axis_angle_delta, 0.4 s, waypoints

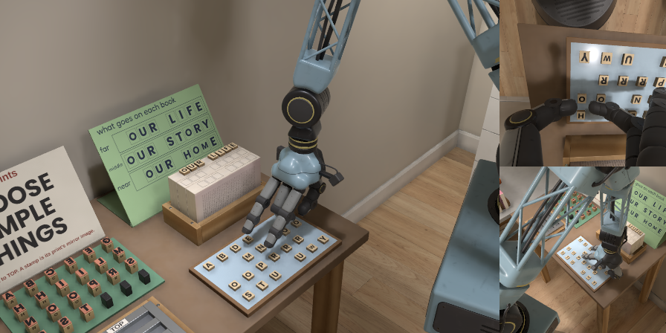R 513 -114 818, 2 7 -100, 29 96 7, 17, tips 0 -21 158, 30 121 161, 0 19 160, -30 124 157. Camera 131 787 1608, 40 -73 -56, -88 -47 -2

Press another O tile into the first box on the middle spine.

position: 0.1 0.0 -2.0; rotation: 0.74 -0.58 -0.33 0.1; gripper: 1.2; thumb: 0.0 0.3 0.0; index: 0.0 0.4 -0.3; middle: 0.0 -0.4 0.0; ring: 0.0 -0.1 0.1
